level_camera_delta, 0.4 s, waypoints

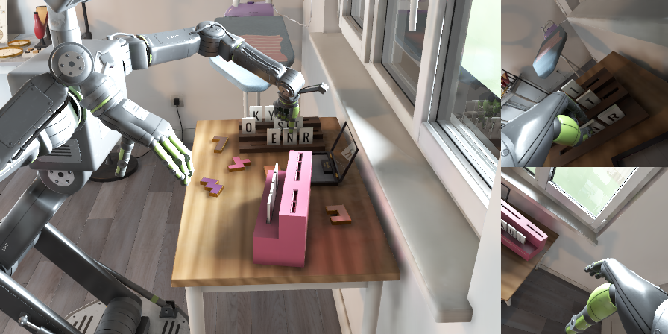R -176 447 808, 0 100 0, 100 0 -10, 96, tips 15 -12 123, 21 106 124, 4 106 125, -13 107 122, -28 104 102. L 117 737 1611, 0 100 0, 5 1 -100, 0, tips 15 -37 125, 16 -57 126, 7 -43 74, -10 -41 66, -22 -39 59. Base. Camera 812, -1 48 88, 100 2 0

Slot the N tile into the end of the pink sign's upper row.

R500500500 L500503500500500500501t500497499i500503499m500500498r500500498l501500498 B500500500
